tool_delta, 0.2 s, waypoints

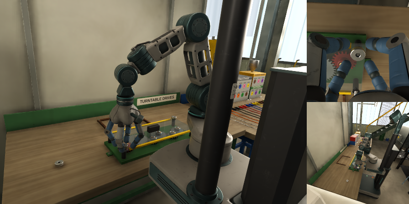R -88 366 632, 0 100 0, -99 0 12, 46, tips 0 -32 157, 32 0 158, 0 32 157, -32 0 157. Base. Camera 443, 2 30 96, 100 -6 0

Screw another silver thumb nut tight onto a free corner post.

R500500501501500443501t500500500i500500500m500500500r500500500
